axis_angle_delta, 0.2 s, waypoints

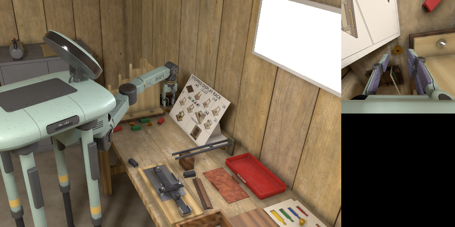R 910 238 74, 6 12 -99, -89 46 0, 45. Base. Camera -455 -1123 1051, 63 61 -48, 71 -70 4

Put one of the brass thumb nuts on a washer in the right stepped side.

position: 0.2 0.2 -2.0; rotation: -0.02 0.15 0.99 0.5; gripper: 3.8
base: 0.0 0.0 0.0
